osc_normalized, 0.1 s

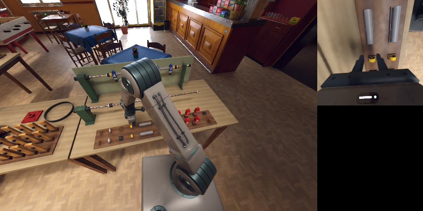R 440 292 69, -1 0 -100, -99 -13 1, 37. Base. Camera 0 144 764, 65 -6 -76, -9 -100 0

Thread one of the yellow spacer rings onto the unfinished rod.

[-0.013, 0.051, -0.014, 0.000, 0.000, 0.000, 0.33, 0.000, 0.000, 0.000]
